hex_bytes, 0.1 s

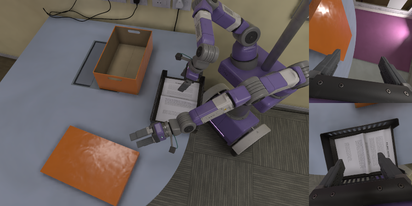R 124 814 603, -34 94 7, 22 0 98, 82. L -91 828 307, -94 18 -28, -17 -98 -6, 94. Camera 1769, -1 86 51, 100 2 0

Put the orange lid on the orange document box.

7D87FF86A80080080021D7FE790814800800800000
